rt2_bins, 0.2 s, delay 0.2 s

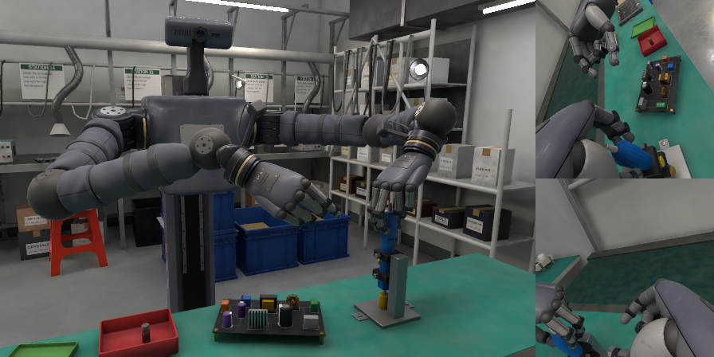R 622 85 220, 0 83 -56, 100 0 0, 16, tips 15 25 125, 15 69 125, 7 44 74, -10 40 66, -21 39 59. L 619 225 175, 0 1 -100, -24 97 1, 31, tips 15 -23 125, 24 -69 126, 6 -69 126, -10 -41 57, -22 -41 52. Base. Camera 1148 -252 381, -90 39 -18, 40 92 0

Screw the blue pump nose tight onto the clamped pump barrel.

0 128 128 128 128 128 128 212 128 128 128 128 128 128 128 128 128 128 128 128 128 128 128 128 128 128 128 129 195 159 128 128 128 128 128 128 128 128 128 128 128 128 128 128 130 128 128 128
